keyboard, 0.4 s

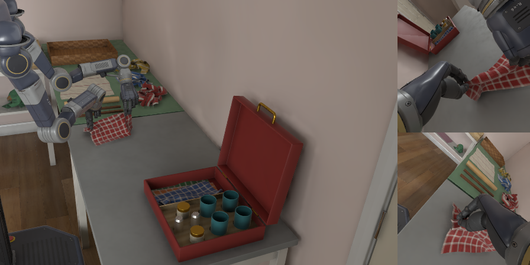R -460 885 1686, 0 100 0, -39 0 92, 0, tips 15 37 125, 25 46 124, 8 50 127, -10 43 56, -22 42 51. L -301 838 1753, 0 100 0, -39 0 92, 0, tips 18 -46 122, 23 -59 126, 6 -52 123, -10 -43 56, -22 -42 51. Base. Camera 952, 3 47 88, 100 -5 0

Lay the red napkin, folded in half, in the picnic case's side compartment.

R> a2 r28 s1 L> r14 s1
